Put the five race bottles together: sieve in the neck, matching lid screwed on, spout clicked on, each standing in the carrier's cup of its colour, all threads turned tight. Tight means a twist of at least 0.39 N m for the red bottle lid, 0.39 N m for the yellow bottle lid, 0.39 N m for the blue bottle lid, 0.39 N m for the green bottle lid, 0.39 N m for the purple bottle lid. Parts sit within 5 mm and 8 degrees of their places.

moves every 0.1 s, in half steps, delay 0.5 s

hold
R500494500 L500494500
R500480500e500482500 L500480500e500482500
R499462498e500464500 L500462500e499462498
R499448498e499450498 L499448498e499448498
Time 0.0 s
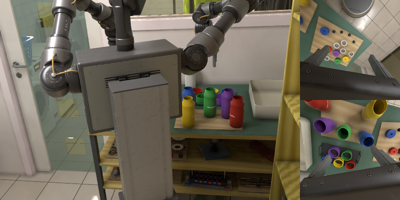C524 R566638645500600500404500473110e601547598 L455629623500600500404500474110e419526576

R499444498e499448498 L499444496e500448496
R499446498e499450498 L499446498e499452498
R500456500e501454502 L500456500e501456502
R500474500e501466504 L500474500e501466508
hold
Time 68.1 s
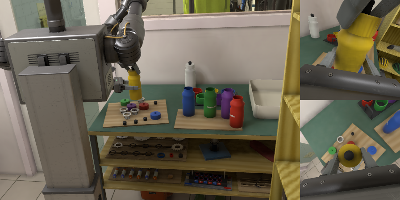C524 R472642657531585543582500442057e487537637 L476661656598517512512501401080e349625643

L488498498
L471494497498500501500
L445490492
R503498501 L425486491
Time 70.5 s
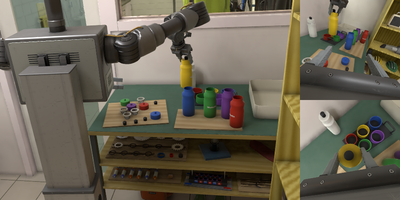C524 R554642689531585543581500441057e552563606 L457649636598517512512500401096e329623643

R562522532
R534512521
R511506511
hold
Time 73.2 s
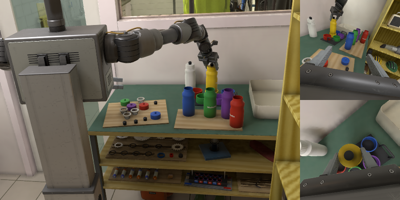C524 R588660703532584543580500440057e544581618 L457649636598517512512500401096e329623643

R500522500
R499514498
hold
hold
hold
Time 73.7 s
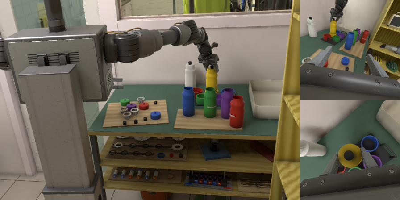C524 R588665703532585543580500440057e543585619 L457649636598517512512500401096e329623643

R500502500
hold
R500500500
hold
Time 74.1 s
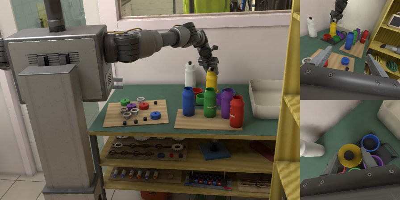C524 R588667703532584543580500440057e542586619 L457649636598517512512500401096e329623643

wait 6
R500500500500500500521
hold
hold
hold
R499496498
R497486497
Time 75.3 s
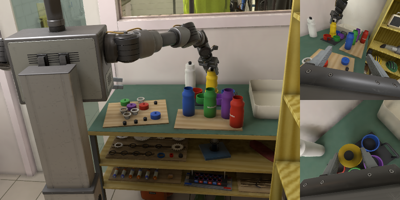C524 R588667703532585543580500440057e542586619 L457649636598517512512500401096e329623643

R493472492
R487452488
R474438482498498501486
R444446483493494505500
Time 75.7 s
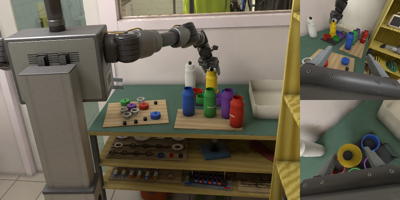C524 R588667703532585543580500440078e542586619 L457649636598517512512500401096e329623643

R409466487488492509500
R380490489485488510500
R364502493483488511500
R358514494483486511500
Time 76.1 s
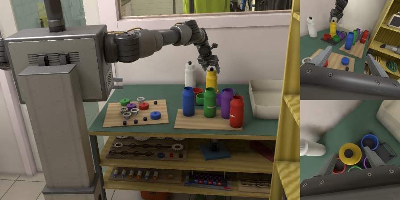C524 R587661702532584543580500440078e547579615 L457649636598517512512500401096e329623643

R355520493483486511500e465488537
R358528489480486510500
R359532491480486510500
R363540491480486510500
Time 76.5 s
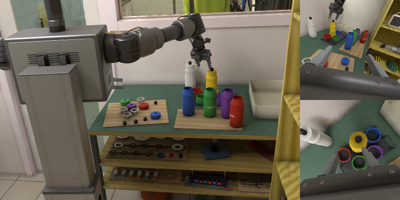C524 R569655699525589539583500445064e547573614 L457649636598517512512500401096e329623643

R363544491482486509500
R367550490482488509500
R370554491482488509500
R372560490481488507500
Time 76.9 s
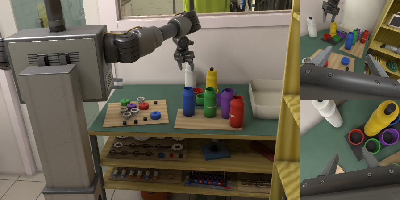C524 R542659698516594530588500453064e540572622 L457649636598517512512500401096e329623643

R372564492483488507500
R377568493483488507500
R381570493483488507500
R394564492485488506500
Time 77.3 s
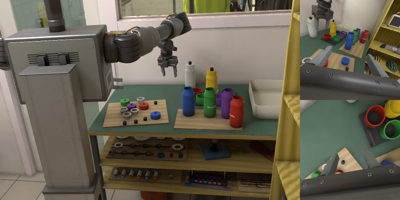C524 R516667696508598520592500460064e529577631 L457649636598517512512500401096e329623643

R411552492489490504500
R437536493493494503500
R460522496494496502500
R482510498
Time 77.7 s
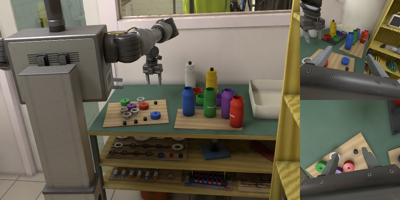C524 R492680695503600508595500468064e511586640 L457649636598517512512500401096e329623643

hold
hold
hold
R500500500
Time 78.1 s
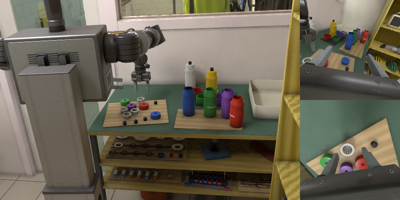C524 R477689694500600501596501473064e499593644 L457649636598517512512500401096e329623643

R500508500501500497500
R501520497
R503532497
R504538499
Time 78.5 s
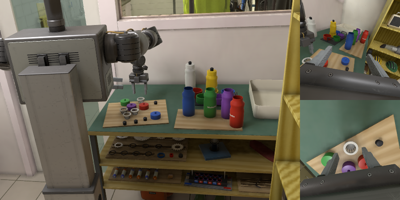C524 R475690694499600500596501474064e498593644 L457649636598517512512500401096e329623643

R502534499
R500526500500500500480
R500514500
R500508500
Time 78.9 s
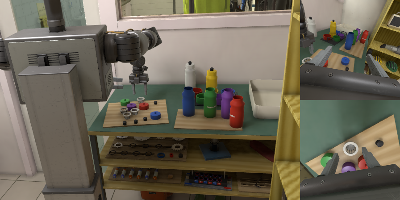C524 R475693694500600500597500474064e497595644 L457649636598517512512500401096e329623643

hold
hold
hold
hold
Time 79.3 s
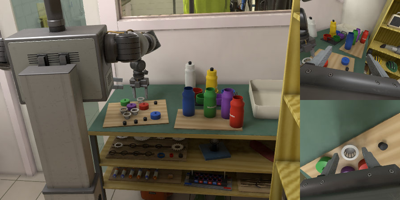C524 R476699694500600500596500474059e494599643 L457649636598517512512500401096e329623643

hold
R499490498
R499474498
R506440498e530450501
R514414492e545430499
R533392480
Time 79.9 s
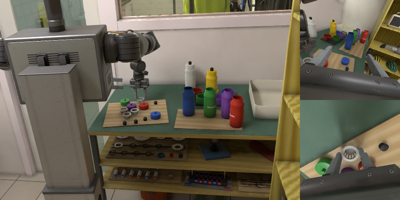C524 R476699694500600500596500474047e494599643 L457649636598517512512500401096e329623643

R551386467
R577396455498498501500
R595414446498496501500
R609430438
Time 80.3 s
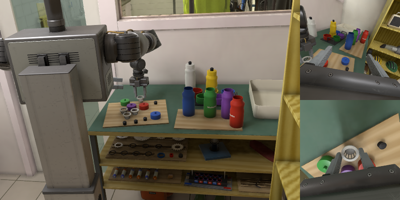C524 R476692693500600501596500474047e500591644 L457649637598517512512500401096e329623643

R614442434498496501500
R615450433
R617456432500496500500e591456421
R619464432e582454418
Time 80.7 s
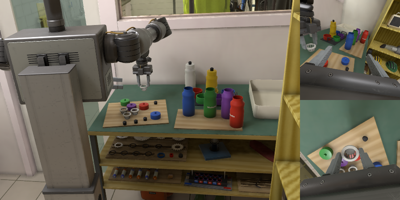C524 R487672687500600501597500475047e518577637 L457649636598517512512500401096e329623643

R620468429499496498500
R622476428
R620482429498496501500
R623488430
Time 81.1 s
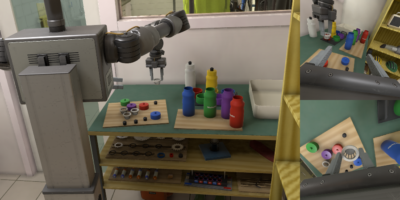C524 R508661675500600501597500477047e539569623 L457649636598517512512500401096e329623643

R625494429500496500500
R623502430499496498500
R621506431499496498500
R609508438e529512433
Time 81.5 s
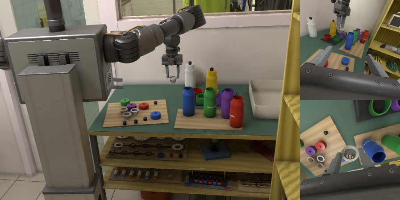C524 R531655661501600501598500479047e553565605 L457649636598517512512500401096e329623643

R593508448500498500500e521510444
R567506463e513510463
R544504474499498498500
R519500488
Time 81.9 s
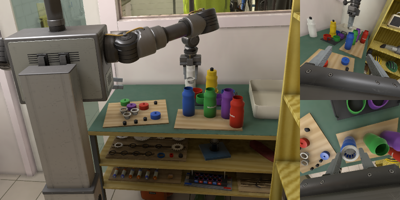C524 R555654647500600500598500482047e563568588 L457649636598517512512500401096e329623643

hold
hold
hold
hold
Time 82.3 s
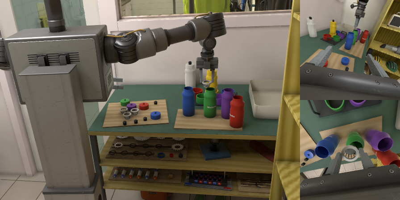C524 R572656638500600500599500483047e566570579 L458649636598517512512500401096e329623643

R503508503501500502500
R504518505
R504532505
R501538502
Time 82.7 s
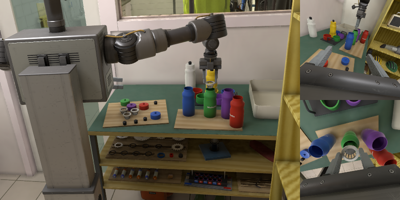C524 R573656637501600500599499483047e566570579 L457649636598517512512500401096e329623643

R500534500
R500524500
R500512500
R500504500500500500516
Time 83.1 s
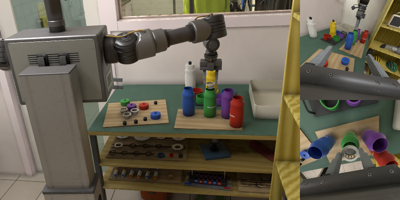C524 R574659637500600500599500483047e566571580 L457649636598517512512500401096e329623643

hold
hold
hold
hold
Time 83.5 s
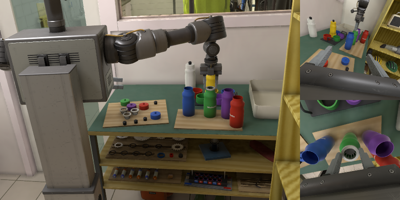C524 R574664638500600500599500483047e565573581 L457649636598517512512500401096e329623643

hold
R497486499
R492474501500498500500
R470464512500488500500
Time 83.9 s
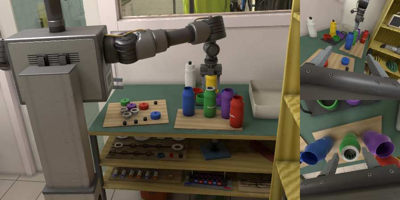C524 R574665638500600500599500483063e565573582 L457649636598517512512500401096e329623643

R443466525500476500511
R410474540500464500500
R387488547500454500500
R374500552500448500500
R373504554500446500500e462478577
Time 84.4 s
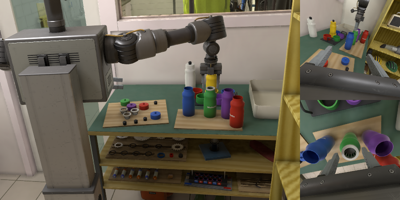C524 R573662638500600500599500484063e566572581 L457649636598517512512500401096e329623643

R375508554500448500500
R372512552500448500500
R373520550500448500500
R372524552501448502500
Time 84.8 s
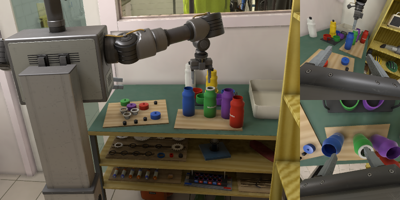C524 R556658645500600500600500510074e562569590 L457649636598517512512500401096e329623643

R375528554501450502500
R377530553501450502500
R379534552500450500500e413510584
R378536550500450500500e403512581
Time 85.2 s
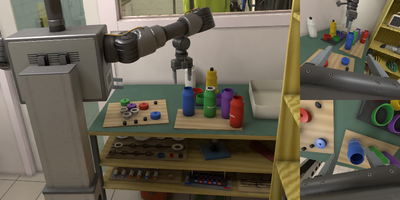C524 R532660656501600500590499543074e552566607 L457649636598517512512500401096e329623643

R380542550500450500500
R378546550501450502500
R382552551501452502500
R384554550502452499500
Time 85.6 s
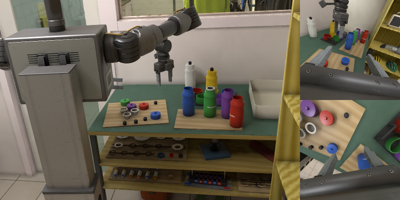C524 R508665666500600500570500571074e537569624 L457649636598517512512500401096e329623643

R386558549502452499500
R387556547502452499500
R395552544501456502500
R410544538501462502500
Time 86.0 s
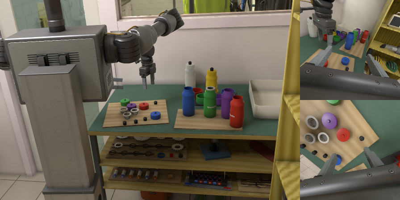C524 R485673676500600500543500590074e517574638 L457649636598517512512500401096e329623643

R437532527502474499500
R460522518502484499500e449530501
R482510509502492499500
R494504502
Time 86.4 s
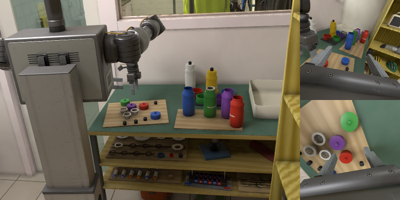C524 R463684685500600500513500599074e493582646 L457649636598517512512500401096e329623643

hold
hold
hold
R500512500
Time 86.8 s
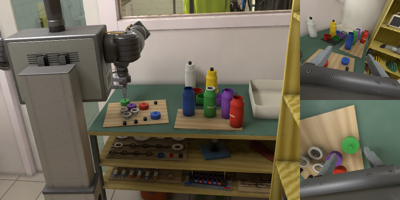C524 R451690691500600500496500600074e481588647 L457649636598517512512500401096e329623643

R500528500
R502548499498502501500
R502558499
R500552500
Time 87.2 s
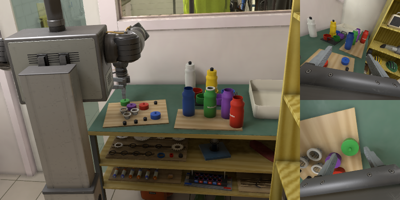C524 R451691691500600500495500600074e481588647 L457649636598517512512500401096e329623643

R497536499503500501460
R500518500503500501460
R502510499500500500460
hold
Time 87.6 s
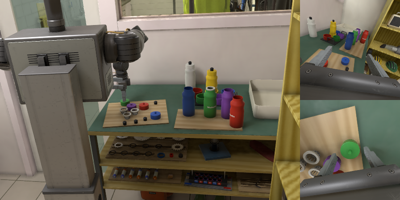C524 R451698691500600500496500600074e478595646 L457649636598517512512500401096e329623643

R500502500500500500460
R500502500500500500490
R500502500500500500490
R500502500500500500490
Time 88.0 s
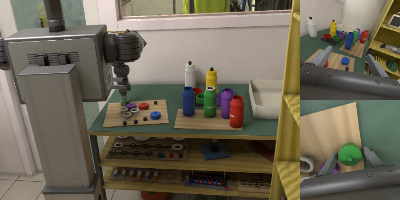C524 R451703691500600500496500600059e476599646 L457649636598517512512500401096e329623643

hold
hold
hold
R499488498
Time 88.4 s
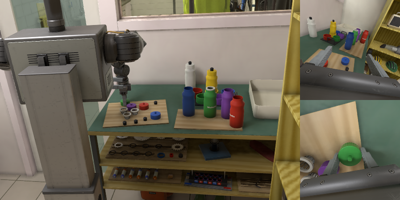C524 R451703691500600500496500600057e476599646 L457649636598517512512500401096e329623643

R501470497
R509436496e538454509
R519410493
R542390481500502500500
R567388469498504501500
R593402459497506499500
R610418452498508501500
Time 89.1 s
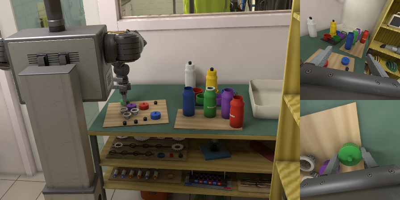C524 R451700690500600500496500600057e480594646 L457649636598517512512500401096e329623643

R622436445498508501500
R626446444498508501500
R630456442497508499500
R630460442497510499500
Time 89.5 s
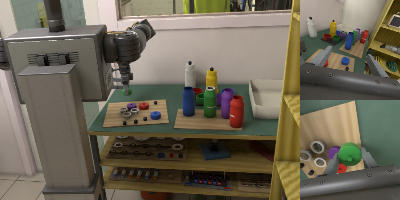C524 R460680687500600501498499600057e498578645 L457649636598517512512500401096e329623643

R630464442500510500500
R632468442500508500500
R634474441500508500500
R634478441497508499500e581486412
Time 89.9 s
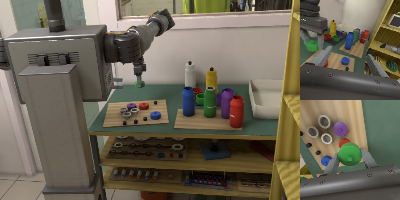C524 R483668677499600501503499600057e523569634 L457649636598517512512500401096e329623643

R632482442497510499500e576490408
R632488442499510498500e568496406
R632494442500510500500
R634498443500508500500
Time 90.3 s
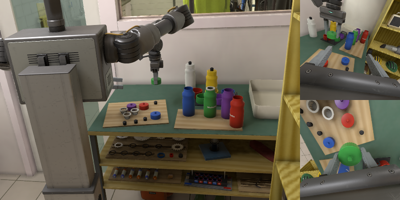C524 R508661665499600501509499600057e543565618 L457649636598517512512500401096e329623643

R637502439500508500500
R633506443499508498500
R622508445499508498500
R605506454499508498500
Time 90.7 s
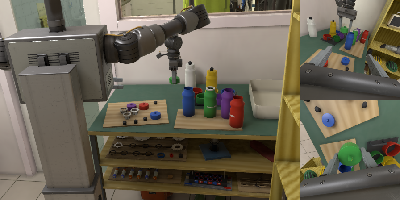C524 R533658654500600500515500599057e556565600 L457649636598517512512500401096e329623643

R576504468
R548504479499504498500
R522502491
hold
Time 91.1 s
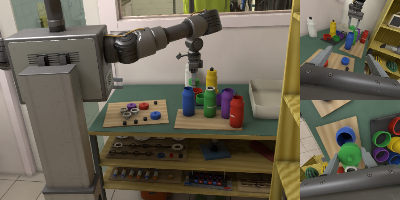C524 R559659642499600500520500598057e564569584 L458649636598517512512500401096e329623643

hold
hold
R500506504
R502516506502500499500e497496508
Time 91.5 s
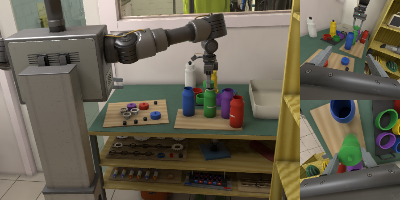C524 R573660636500600500524500597057e566570579 L458649636598517512512500401096e329623643

R501530504e497504510
R501538502e498512507
R498536501e501520504
R500528500500504500500e503520501
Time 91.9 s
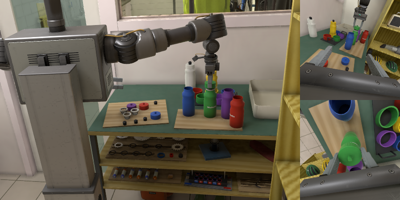C524 R573660636500600500524500597057e566570580 L457649636598517512512500401096e329623643

R500518500500522500500
R503518501501548502500
R503518501501580502500
R503518501501606502500
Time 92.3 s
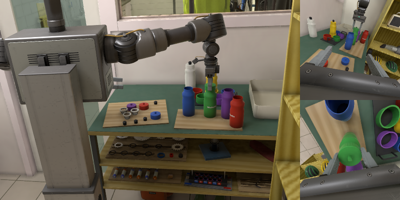C524 R574666637500600500524500597057e565572582 L457649636598517512512500401096e329623643

R502518499501618502500
R502518499501624502500
R502518499501624502500
R503518501501624502500e500506500 Le501500502
